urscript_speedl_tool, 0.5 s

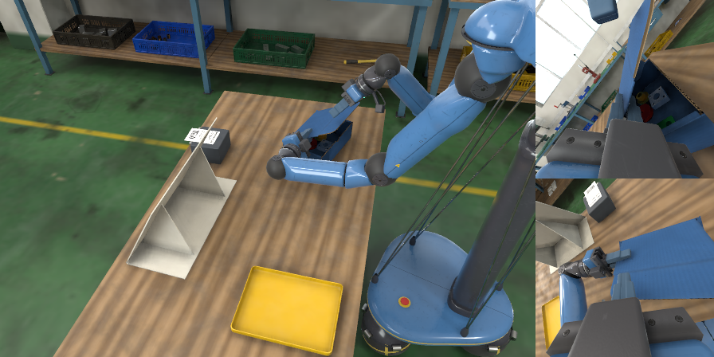R 188 807 1166, -64 76 8, 48 32 81, 0. L 109 908 1186, 50 9 86, 41 85 -32, 9. Base. Camera 1027, -3 69 73, 100 4 0

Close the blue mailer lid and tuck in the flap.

speedl(in_tool([-0.071, 0.004, 0.040, 0.04, -0.02, -0.05]), a=5) # right
rq_move(255) # right
speedl(in_tool([0.000, 0.000, 0.000, 0.00, 0.00, 0.00]), a=5) # left
rq_move(255) # left
set_base([0.000, 0.000, 0.000])
